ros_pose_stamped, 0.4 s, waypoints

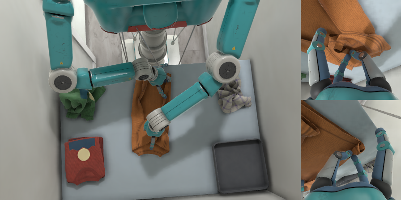R 268 29 827, 8 49 -87, 14 86 49, 0, tips 0 -4 122, 75 0 122, 0 8 123, -75 0 122. L 491 -56 841, 17 -12 -98, 17 98 -9, 0, tips 0 5 124, 75 0 122, 0 -7 123, -75 0 122. Base. Camera 495 -66 1932, -13 1 -99, 10 99 0
right_pose: {position: {x: 0.2680, y: 0.0293, z: 0.8271}, orientation: {x: 0.077, y: 0.964, z: 0.255, w: 0.019}}
right_gripper: {position: 0.0000}
right_thumb: {thumb_x: 0.0000, thumb_y: -0.0040, thumb_z: 0.1223}
right_index: {index_x: 0.0749, index_y: 0.0000, index_z: 0.1219}
right_middle: {middle_x: 0.0000, middle_y: 0.0082, middle_z: 0.1235}
right_ring: {ring_x: -0.0754, ring_y: 0.0000, ring_z: 0.1221}
left_pose: {position: {x: 0.4913, y: -0.0564, z: 0.8406}, orientation: {x: 0.083, y: 0.991, z: -0.051, w: 0.088}}
left_gripper: {position: 0.0000}
left_thumb: {thumb_x: 0.0000, thumb_y: 0.0046, thumb_z: 0.1239}
left_index: {index_x: 0.0749, index_y: 0.0000, index_z: 0.1219}
left_middle: {middle_x: 0.0000, middle_y: -0.0072, middle_z: 0.1229}
left_ring: {ring_x: -0.0755, ring_y: 0.0000, ring_z: 0.1217}
base: {forward: 0.0000, left: 0.0000, turn_left: 0.000}

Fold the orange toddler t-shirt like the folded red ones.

right_pose: {position: {x: 0.2673, y: 0.0271, z: 0.8308}, orientation: {x: 0.082, y: 0.982, z: 0.169, w: 0.013}}
right_gripper: {position: 0.0137}
right_thumb: {thumb_x: 0.0000, thumb_y: -0.0231, thumb_z: 0.1222}
right_index: {index_x: 0.0924, index_y: 0.0000, index_z: 0.1115}
right_middle: {middle_x: 0.0000, middle_y: 0.0232, middle_z: 0.1224}
right_ring: {ring_x: -0.0910, ring_y: 0.0000, ring_z: 0.1128}
left_pose: {position: {x: 0.4916, y: -0.0628, z: 0.8381}, orientation: {x: 0.080, y: 0.992, z: -0.067, w: 0.068}}
left_thumb: {thumb_x: 0.0000, thumb_y: -0.0295, thumb_z: 0.0906}
left_index: {index_x: 0.0750, index_y: 0.0000, index_z: 0.1218}
left_middle: {middle_x: 0.0000, middle_y: 0.0346, middle_z: 0.0753}
left_ring: {ring_x: -0.0759, ring_y: 0.0000, ring_z: 0.1219}
base: {forward: -0.0001, left: 0.0000, turn_left: 0.000}
